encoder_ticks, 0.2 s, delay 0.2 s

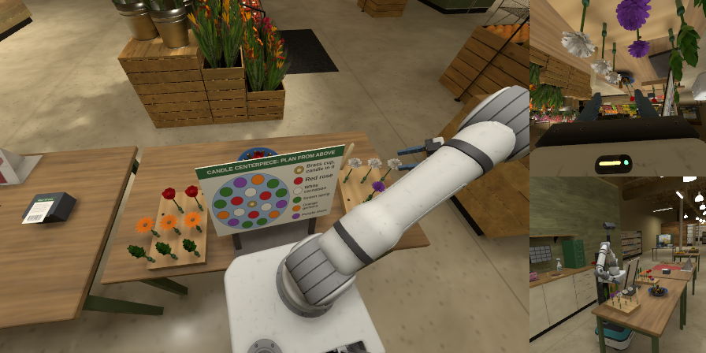R joints 73 48 81 38 90 -149, 344 -464 274, 45 65 -61, -86 51 -8, 60. Torso joints 608. Base. Head -14 54. Camera -5 133 830, 57 -14 -81, -24 -97 0
2881,2600,2964,2481,3069,357,60,608,0,0,2048,1893,2661

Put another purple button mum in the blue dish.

2953,2736,2826,2452,3131,375,60,608,0,0,2048,1893,2661
